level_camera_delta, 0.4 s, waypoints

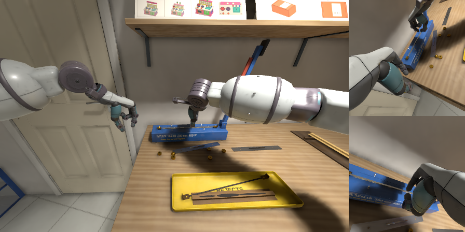R 104 327 572, 1 100 8, 20 -8 98, 0, tips 24 44 133, 27 73 136, 9 54 92. L -212 269 454, 1 100 0, -63 0 -78, 14, tips 21 -34 153, 23 -83 154, 8 -54 93. Base. Head 14 26. Camera 449, 0 44 90, 100 0 0

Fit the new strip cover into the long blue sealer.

R576499438498522500501t500501500i500499500m500500501 L501500500500499500500t500499500i499501500m500500500 B500500500
